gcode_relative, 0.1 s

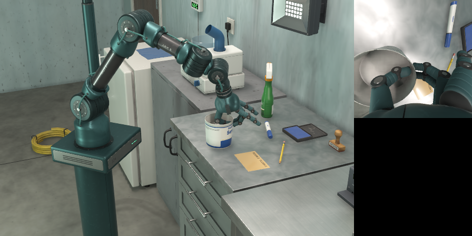R 654 36 80, 16 27 -95, 90 36 25, 1, tips 0 -13 128, 35 95 135, 12 6 130, -12 5 129, -35 95 135. Camera 1173 -1590 900, -38 82 -42, 91 41 -3

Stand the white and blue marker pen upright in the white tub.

G91 G1 X8.9 Y3.1 Z0.3 A0.0 B0.0 C0.0 S0.0
M100 (index) 0.0 -2.0 0.3
M100 (little) 0.0 -2.0 0.3
